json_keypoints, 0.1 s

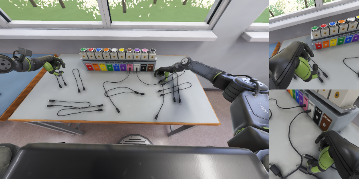R 572 -179 13, -28 32 -90, 77 63 -2, 40, tips 15 9 116, 15 84 117, 6 44 74, -10 40 66, -22 39 59. L 468 415 192, 14 -40 -90, -98 -18 -8, 13, tips 17 -27 106, 18 -67 108, 6 -44 74, -10 -41 66, -21 -39 60. Base. Head 1 56. Camera 94 3 558, 56 1 -83, 2 -100 0
{"right": {"points": [605.5, -217.6, 121.2, 548.8, -198.0, 13.1, 595.0, -160.3, 12.1], "thumb": [15.2, 9.5, 115.6], "index": [15.1, 84.4, 116.7], "middle": [6.4, 43.7, 74.4], "ring": [-9.6, 40.0, 65.8], "little": [-21.5, 39.4, 59.1]}, "left": {"points": [450.4, 463.1, 300.2, 451.3, 411.5, 190.6, 484.0, 417.5, 193.1], "thumb": [16.8, -27.1, 106.3], "index": [17.5, -66.9, 108.2], "middle": [6.2, -43.8, 73.9], "ring": [-9.8, -40.6, 66.0], "little": [-21.4, -39.1, 59.7]}, "base": [0.0, 0.0, 0.000], "head": [0.021, 0.970]}

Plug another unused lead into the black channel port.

{"right": {"points": [605.5, -217.9, 116.1, 548.8, -198.3, 8.0, 595.1, -160.5, 7.1], "thumb": [15.1, 9.4, 115.6], "index": [14.4, 84.4, 116.5], "middle": [6.4, 43.7, 74.5], "ring": [-9.6, 39.9, 65.8], "little": [-21.3, 39.4, 58.5]}, "left": {"points": [450.4, 463.0, 300.2, 451.3, 411.5, 190.5, 484.0, 417.5, 193.1], "thumb": [16.9, -27.0, 106.3], "middle": [6.2, -43.8, 74.0], "ring": [-9.9, -40.7, 65.4], "little": [-21.2, -39.1, 59.7]}}
